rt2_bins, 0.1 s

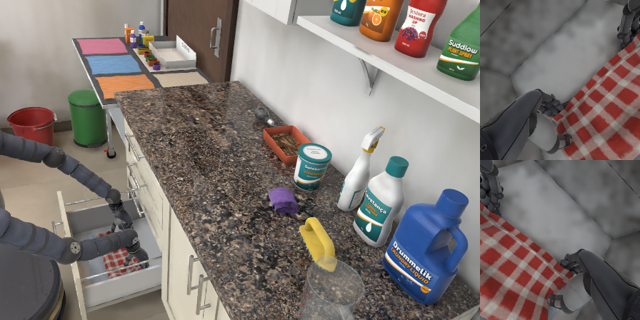R 560 -82 44, -41 0 -91, 91 12 -41, 51, tips 15 14 125, 22 80 127, 4 81 127, -13 80 123, -29 83 110. L 560 149 44, -41 1 -91, -91 11 41, 50, tips 15 -15 125, 22 -80 127, 4 -80 126, -13 -82 123, -29 -83 110. Base. Camera 269 -1289 1509, 45 69 -56, 87 -47 12

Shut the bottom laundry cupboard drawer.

0 129 128 128 128 128 128 87 128 129 128 128 128 128 128 128 128 128 129 128 128 129 128 129 128 129 128 128 128 88 128 128 128 128 128 128 128 128 128 128 128 128 128 127 128 128 128 128
